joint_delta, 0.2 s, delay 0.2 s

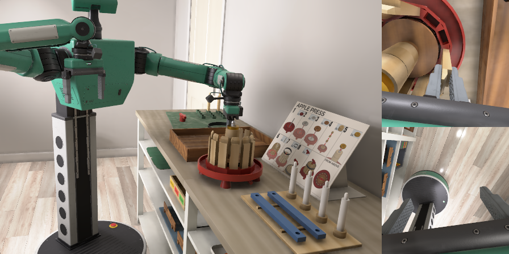R joints 119 67 -100 120 -72 98 -127, 462 -329 321, 0 0 -100, 0 -100 0, 110. L joints 80 32 -79 81 -99 95 -91, 679 186 150, -1 0 -100, -66 75 0, 13. Torso joints 688. Base. Camera 1413 -971 530, -61 75 -26, 77 64 5

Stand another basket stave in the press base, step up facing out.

L500497498496500503499529 B500500500
